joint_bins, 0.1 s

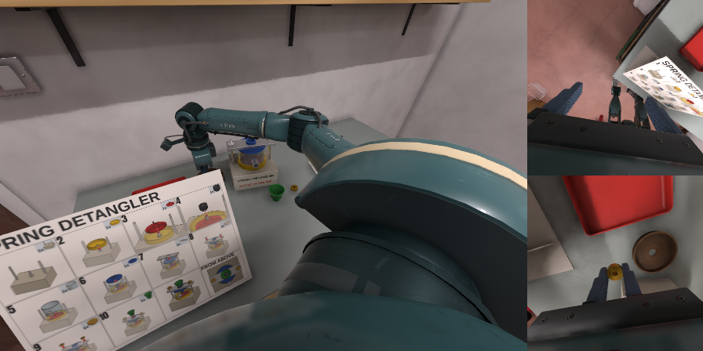R joints 71 48 -72 76 -103 90 -37, 540 -330 113, 1 0 -100, 90 -44 1, 25. L joints 132 42 -113 89 -60 97 -137, 464 230 390, 0 0 -100, 0 -100 0, 110. Torso joints 456. Base. Head -51 41. Camera 82 -65 552, 47 -58 -66, -78 -63 0

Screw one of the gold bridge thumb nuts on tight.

136 132 130 124 132 135 96 46 128 128 128 128 128 128 128 255 128 128 128 128 128 128
